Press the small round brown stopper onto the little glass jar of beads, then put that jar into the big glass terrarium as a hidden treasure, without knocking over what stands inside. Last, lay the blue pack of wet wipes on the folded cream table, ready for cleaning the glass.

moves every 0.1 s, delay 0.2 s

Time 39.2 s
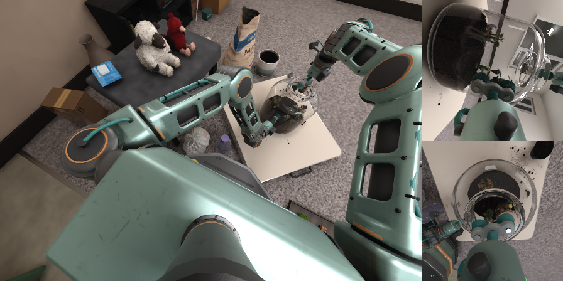C569 R605627368498600499588502548000e585547295 L584662345573513567510401509000e516580326

R501533501
R501530501
R501528500
R500526499
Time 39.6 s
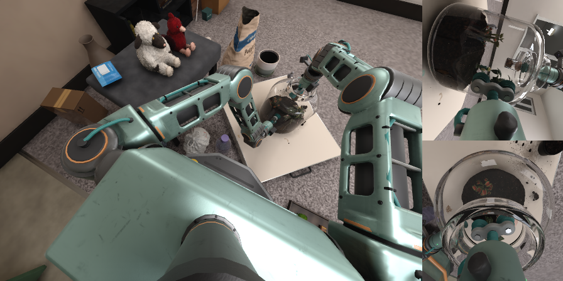C569 R606642369498600499588502548000e585560297 L584662345573513567510401509000e516580326

R500522499
R500515499
R499510499
R499507499
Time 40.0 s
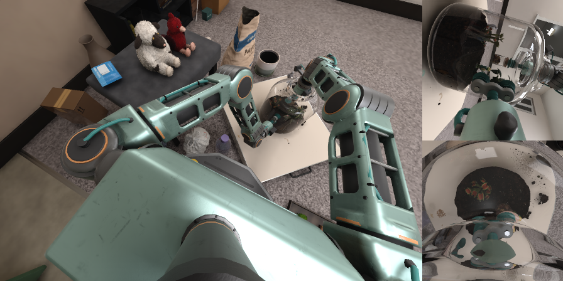C569 R606653369498600499588502548000e585571298 L584662345573513567510401509000e516580326

R500504498
R500501498
hold
hold
